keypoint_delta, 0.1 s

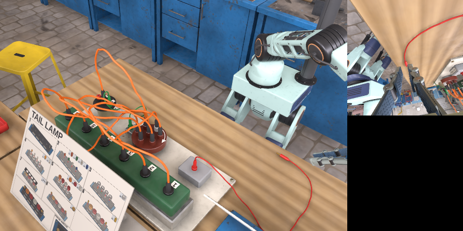R 487 823 693, -53 71 46, -65 0 -76, 17. Base. Camera 905, 2 68 73, 100 -2 0

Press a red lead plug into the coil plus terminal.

R464518529502500501501500502 B500500500
